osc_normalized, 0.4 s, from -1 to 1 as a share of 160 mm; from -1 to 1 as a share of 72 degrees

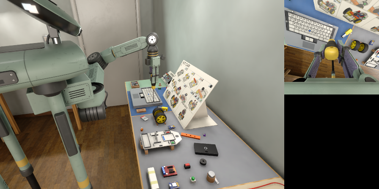R 650 137 191, 0 0 -100, -5 -100 0, 31. Base. Camera 125 -665 555, 43 79 -44, 86 -50 -5

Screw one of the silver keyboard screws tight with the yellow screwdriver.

[-0.010, -0.007, -0.001, -0.002, 0.002, -0.683, 0.64, 0.000, 0.000, 0.000]
